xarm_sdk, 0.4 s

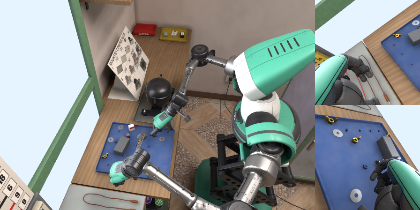R 473 12 843, -1 1 -100, 82 57 0, 34, tips 16 13 110, 15 80 111, 6 44 74, -10 40 66, -21 39 59. L 562 343 1002, -21 -12 -97, -98 9 20, 40, tips 15 -19 124, 24 -74 125, 7 -74 125, -10 -40 66, -21 -39 60. Base. Camera 393 747 1848, 9 -68 -73, -99 -14 0
right.set_servo_cartesian([472.6, 11.7, 843.2, -179.8, -0.5, 124.9])
right.set_gripper_position(301)
right.move_thumb(15.5, 13.0, 110.4)
right.move_index(15.1, 80.4, 111.0)
right.move_middle(6.1, 43.7, 74.0)
right.move_ring(-10.0, 39.8, 66.3)
right.move_little(-21.1, 38.7, 59.3)
left.set_servo_cartesian([562.0, 342.6, 1002.1, 168.5, -7.7, -93.9])
left.set_gripper_position(351)
left.move_thumb(14.8, -19.4, 124.4)
left.move_index(23.9, -74.3, 125.4)
left.move_middle(6.5, -73.9, 125.2)
left.move_ring(-9.8, -40.4, 65.8)
left.move_little(-21.0, -38.8, 59.9)
base.move(0.0, 0.0, 0.0)

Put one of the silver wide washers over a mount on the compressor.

right.set_servo_cartesian([470.8, 11.4, 814.5, -179.6, -0.1, 124.9])
right.set_gripper_position(236)
right.move_thumb(16.5, 18.0, 106.4)
right.move_index(16.1, 75.4, 107.0)
right.move_middle(6.1, 43.7, 74.1)
right.move_ring(-10.0, 39.7, 65.7)
right.move_little(-20.8, 38.6, 59.2)
left.set_gripper_position(349)
left.move_thumb(14.5, -19.3, 124.7)
left.move_index(23.9, -74.3, 125.3)
left.move_middle(6.6, -74.0, 125.2)
left.move_ring(-9.8, -41.3, 65.9)
left.move_little(-20.7, -38.7, 59.9)
base.move(0.0, 0.1, 0.0)
